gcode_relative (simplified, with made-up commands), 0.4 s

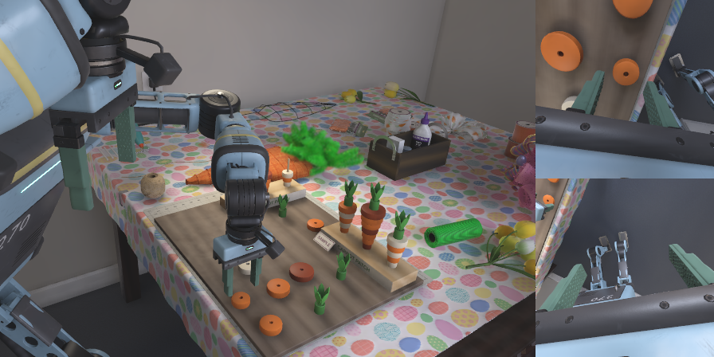R 378 -210 455, 0 0 -100, 0 -100 0, 110. L 494 83 65, -1 0 -100, -75 -66 0, 53. Base. Camera 610 -663 704, -9 88 -46, 99 12 5

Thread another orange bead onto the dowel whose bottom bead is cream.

T2 G91 G1 X1.1 Y-2.2 Z-24.7
